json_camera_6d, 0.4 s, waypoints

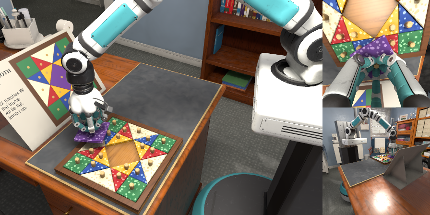R -228 62 876, -1 77 63, -100 -1 1, 8, tips 0 -12 146, 12 -4 146, 8 10 146, -7 10 146, -11 -4 147. Base. Camera 704, 1 -78 -63
{"arm": {"position": [-0.228, 0.062, 0.876], "rotation": [-0.013, 0.633, -0.774, -1.000, -0.015, 0.005], "gripper": 0.008, "thumb": [0.000, -0.012, 0.146], "index": [0.012, -0.004, 0.146], "middle": [0.008, 0.010, 0.146], "ring": [-0.007, 0.010, 0.146], "little": [-0.011, -0.004, 0.147]}, "base": [0.000, 0.000, 0.000]}

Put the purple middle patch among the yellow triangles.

{"arm": {"position": [-0.146, 0.093, 0.844], "rotation": [0.334, 0.595, -0.731, -0.943, 0.211, -0.258], "gripper": 0.000, "thumb": [0.000, -0.001, 0.139], "index": [-0.004, 0.002, 0.135], "middle": [-0.004, -0.005, 0.134], "ring": [0.003, -0.004, 0.135], "little": [0.008, 0.002, 0.134]}, "base": [0.000, 0.000, -0.001]}
